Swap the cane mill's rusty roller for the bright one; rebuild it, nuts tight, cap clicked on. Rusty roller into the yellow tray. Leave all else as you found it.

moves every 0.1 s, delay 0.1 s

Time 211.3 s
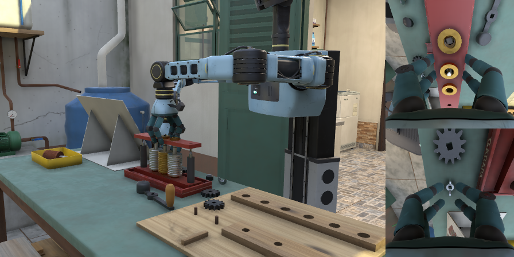C509 R480578588500600500428500431019t519482631i519518631m481518631r481482631e494499660 L480553539501600500427500432045t519530630i519469631m481469631r481530631e543494495

L502512500
L503511500
L503506500
hold
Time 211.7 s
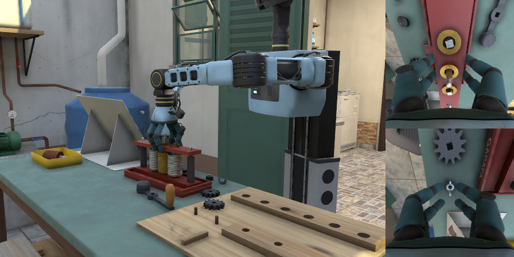C509 R480578588500600500428500431019t519482631i519518631m481518631r481482631e494499660 L480559539501600500427500432045t518530630i519469631m481469631r481530631e543497495

hold
L502499500t500473491i500543480m500543480r500458481
Lt500490498i500516496m500516496r500484496
Lt500501500i500499500m500499500r500501500
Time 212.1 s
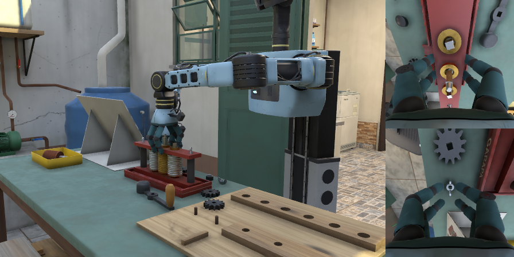C509 R480577588500600500428500431019t519482631i519518631m481518631r481482631e494499660 L480560539500600500427500432045t518530630i519469631m481469631r481530631e543497495

L502497500t500503500i500497500m500497500r500503500
L502488500t500504500i500495500m500495500r500504500
L502476500t500508500i500492500m500492500r500508500
R501499500 L504461500
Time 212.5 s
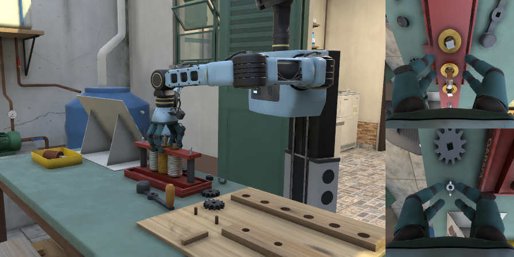C509 R480578588500600500428500431019t519482631i519518631m481518631r481482631e494499660 L480557539501600500427500432054t518535630i519465631m481465631r481535631e543497495

L508451499t500504500i500496500m500496500r500505500
L520451499500499500500r500501500
L533460499
L545484498e521490474
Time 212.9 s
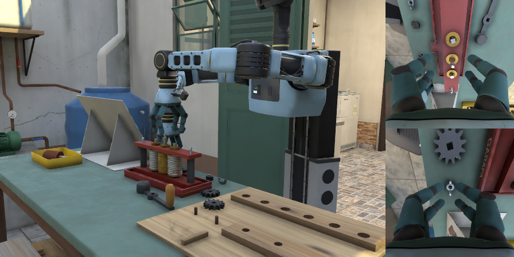C509 R480578588500600500428500431019t519482631i519518631m481518631r481482631e494499660 L484542539500600500427500432064t518540630i519460631m481460631r481540631e544490493

L551507497500499500500e524500471
L552528497e524509472
L550538498500499499500
L547544498500499498500
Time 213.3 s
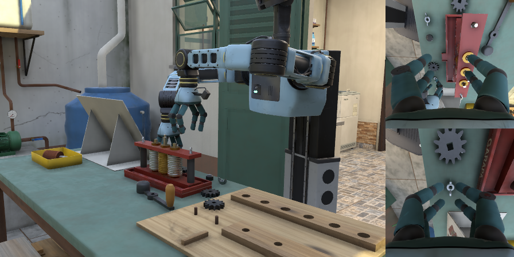C509 R480577588500600500428500431019t519482631i519518631m481518631r481482631e494499660 L501544538499600499428499431064t518540630i519460631m481460631r481540631e553488483

L545546499
L543548499501499499500
L541547499501499499500
L536544499
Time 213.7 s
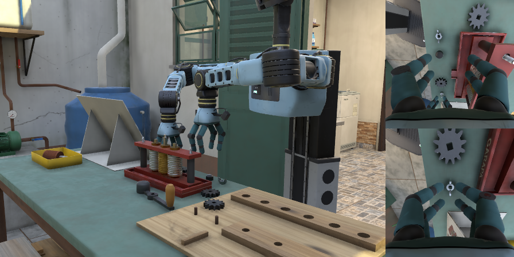C509 R480577588500600500428500431019t519482631i519518631m481518631r481482631e494499660 L516561538500600500429499430064t518540630i519460631m481460631r481540631e560495476

L532539499500499499500
L525532499
L519525500
L511515500
